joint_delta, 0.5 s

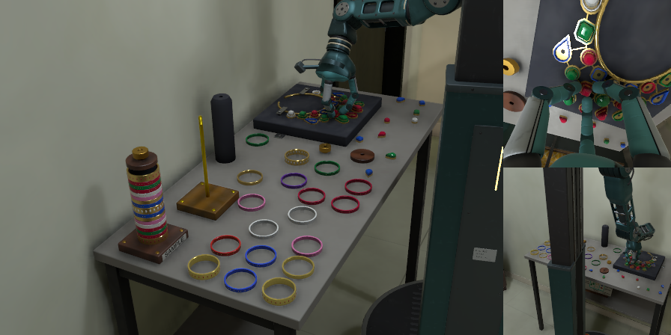R joints -67 18 60 40 -84 78, 166 376 50, 0 0 -100, 95 -30 0, 21, tips 0 -19 152, 16 9 152, -16 9 152. Torso joints 830. Base. Camera -1338 158 739, 83 25 -49, 26 -96 -5

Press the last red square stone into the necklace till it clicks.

R500497516499490508503t500499500i501501500m499501500 B500500500
